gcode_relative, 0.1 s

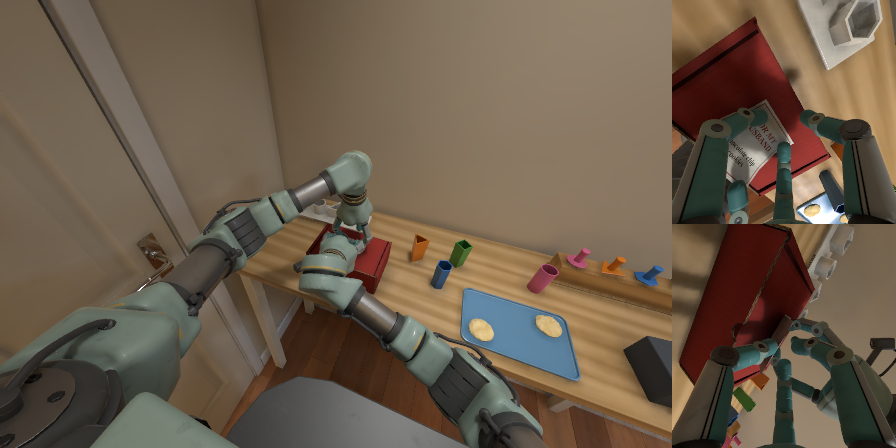R 550 202 127, 83 15 -54, 55 -1 84, 19, tips 0 -17 146, 15 9 146, -15 9 146. L 628 197 102, 18 -1 -98, 98 -3 18, 43, tips 0 29 147, 26 -15 147, -25 -14 147. Base. Head 23 41. Camera 105 35 625, 69 29 -66, 39 -92 0

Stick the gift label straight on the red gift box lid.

T1 G91 G1 X0.0 Y0.0 Z0.0 A0.0 B0.0 C0.0 S19.7
T2 G91 G1 X-0.5 Y0.6 Z-2.7 A0.0 B0.0 C0.0 S42.5
